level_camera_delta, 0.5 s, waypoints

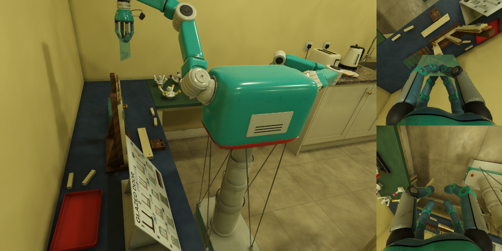R 510 545 1347, -22 95 24, -41 13 -90, 30, tips 0 -22 123, 22 0 123, 0 22 123, -21 0 123. L -279 256 1093, -2 99 -13, 52 -10 -85, 5, tips 0 8 124, 9 0 123, 0 -10 123, -10 0 124. Base. Camera 1585, 4 55 84, 100 -7 0

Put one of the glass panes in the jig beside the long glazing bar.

R500500500500500500501t500500500i499500500m500500500r500500500 L474574424515440502495t500492496i492502495m499508496r511502494 B500500500
